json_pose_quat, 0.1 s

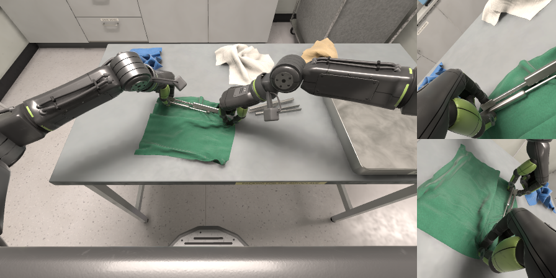R 457 -67 834, 1 1 -100, 26 96 1, 0, tips 15 42 123, 17 53 124, 6 44 66, -10 40 59, -21 40 53. L 538 124 840, 0 0 -100, -97 25 0, 0, tips 15 -36 123, 16 -58 125, 7 -45 64, -10 -42 57, -22 -41 52. Base. Head 0 58. Camera 92 0 1325, 53 0 -85, 0 -100 0
{"right": {"position": [0.457, -0.067, 0.834], "rotation": [0.004, 0.133, 0.991, 0.005], "gripper": 0.000, "thumb": [0.015, 0.042, 0.123], "index": [0.017, 0.053, 0.124], "middle": [0.006, 0.044, 0.066], "ring": [-0.010, 0.040, 0.059], "little": [-0.021, 0.040, 0.053]}, "left": {"position": [0.538, 0.124, 0.840], "rotation": [0.001, -0.614, 0.790, -0.001], "gripper": 0.000, "thumb": [0.015, -0.036, 0.123], "index": [0.016, -0.058, 0.125], "middle": [0.007, -0.045, 0.064], "ring": [-0.010, -0.042, 0.057], "little": [-0.022, -0.041, 0.052]}, "base": [0.000, 0.000, 0.000], "head": [-0.002, 1.013]}

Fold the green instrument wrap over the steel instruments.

{"right": {"position": [0.457, -0.070, 0.833], "rotation": [0.003, 0.132, 0.991, 0.004], "thumb": [0.015, 0.044, 0.123], "index": [0.017, 0.052, 0.124], "middle": [0.006, 0.044, 0.065], "ring": [-0.010, 0.041, 0.058], "little": [-0.021, 0.041, 0.053]}, "left": {"thumb": [0.016, -0.040, 0.122], "index": [0.017, -0.053, 0.123], "ring": [-0.010, -0.041, 0.058], "little": [-0.021, -0.041, 0.052]}}
